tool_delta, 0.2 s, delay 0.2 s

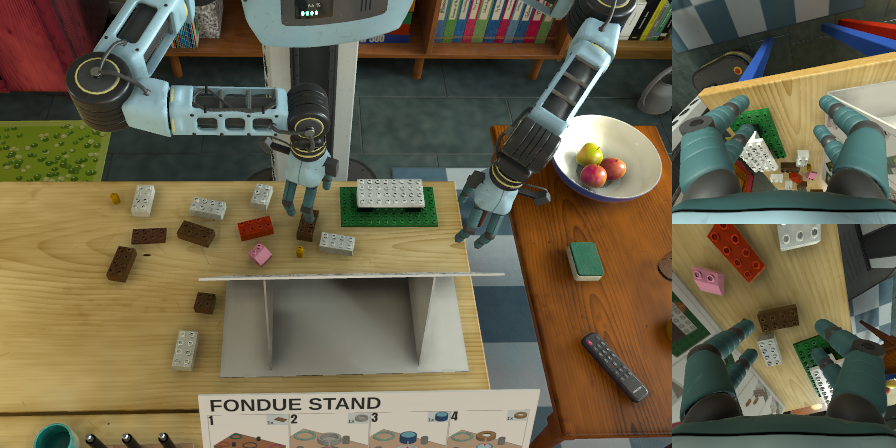R -17 912 676, 1 100 0, 37 0 93, 62, tips 19 -39 131, 19 40 131, -19 40 131, -19 -40 131. L 280 920 638, -20 98 3, -17 0 -98, 72, tips 19 44 131, 19 -44 131, -19 -44 131, -19 43 131. Base. Camera 1001, 3 83 56, 100 -4 0

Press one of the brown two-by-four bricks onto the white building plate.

R610413506501501565480t500510500i500489500m500489500r500511500 L500500500500500500501t500500500i500500500m500500500r500501500
